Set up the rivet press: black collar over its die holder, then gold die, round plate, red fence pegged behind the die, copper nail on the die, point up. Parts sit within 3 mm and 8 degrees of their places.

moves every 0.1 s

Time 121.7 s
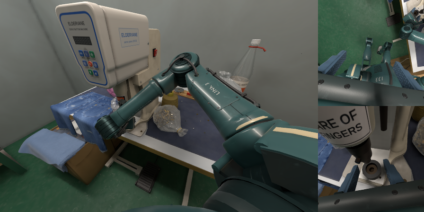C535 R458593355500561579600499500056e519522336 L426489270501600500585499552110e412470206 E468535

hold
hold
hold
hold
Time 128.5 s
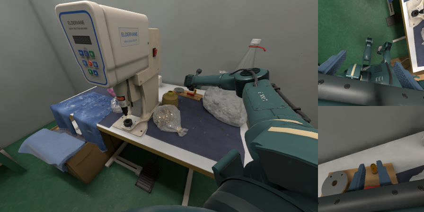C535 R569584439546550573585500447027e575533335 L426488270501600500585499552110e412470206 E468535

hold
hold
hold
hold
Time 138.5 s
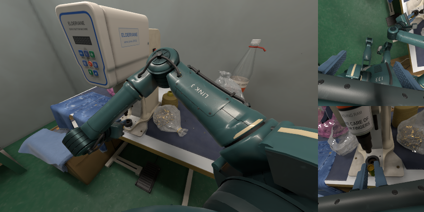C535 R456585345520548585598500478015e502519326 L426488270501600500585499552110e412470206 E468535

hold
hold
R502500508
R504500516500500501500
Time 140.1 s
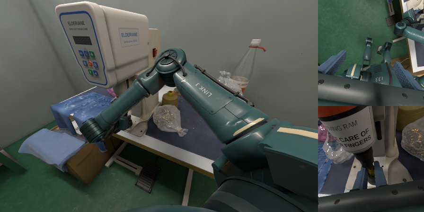C535 R459587356519549585598501478015e507519330 L426488270501600500585499552110e412470206 E468535

hold
hold
hold
hold
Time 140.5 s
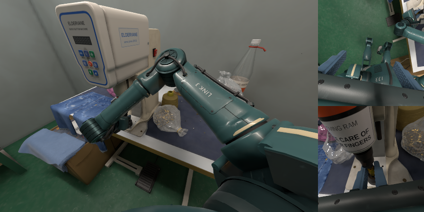C535 R459587356519549585598500478015e507519330 L426488270501600500585499552110e412470206 E468535

hold
hold
hold
hold
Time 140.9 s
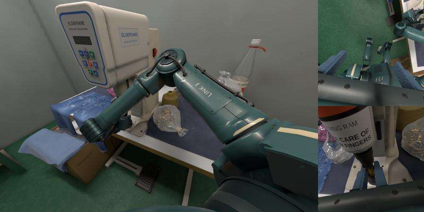C535 R459587356519549585598500478015e507519330 L426488270501600500585499552110e412470206 E468535

hold
hold
hold
hold
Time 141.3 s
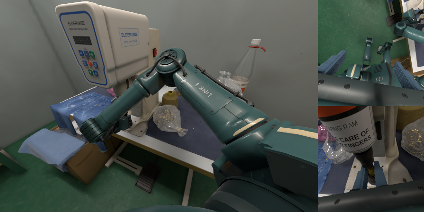C535 R459587356519549585598500478015e507519330 L426488270501600500585499552110e412470206 E468535

hold
R499500499
R499502499
R500504499
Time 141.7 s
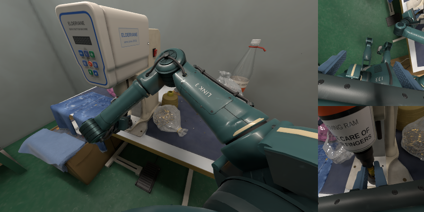C535 R458587356519549585597501478015e507520330 L426488270501600500585499552110e412470206 E468535

R500506500
R500507500
R500507500
R500506499
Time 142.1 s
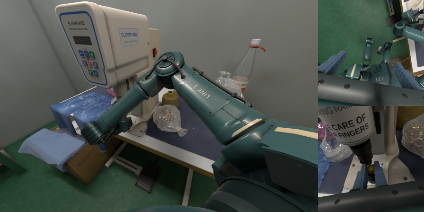C535 R459589356519548585597501478015e506521330 L426488270501600500585499552110e412470206 E468535

hold
hold
hold
R500501500
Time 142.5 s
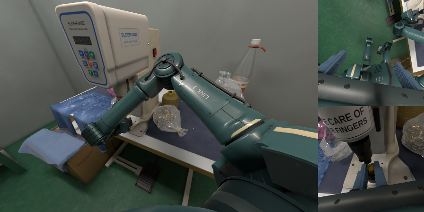C535 R459590356519548586597501478015e506522330 L426488270501600500585499552110e412470206 E468535

hold
hold
hold
hold
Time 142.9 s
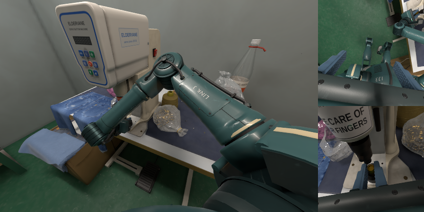C535 R459590356519548586597501478015e506522330 L426488270501600500585499552110e412470206 E468535

hold
hold
R500501500500500501513
hold
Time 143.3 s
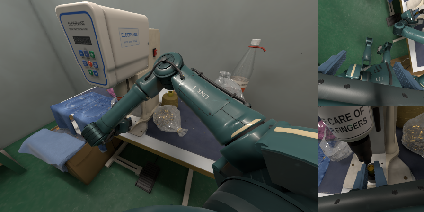C535 R459590356519548586597501478016e506522330 L426488270501600500585499552110e412470206 E468535

hold
hold
hold
hold
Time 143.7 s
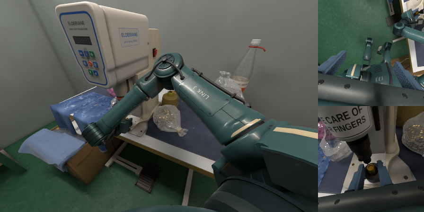C535 R459591356519548586597501478028e506522330 L426488270501600500585499552110e412470206 E468535

hold
hold
hold
hold
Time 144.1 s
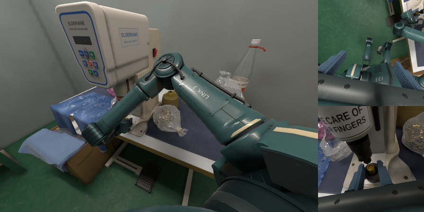C535 R459591356519548586597501478028e506522330 L426488270501600500585499552110e412470206 E468535

hold
hold
hold
hold
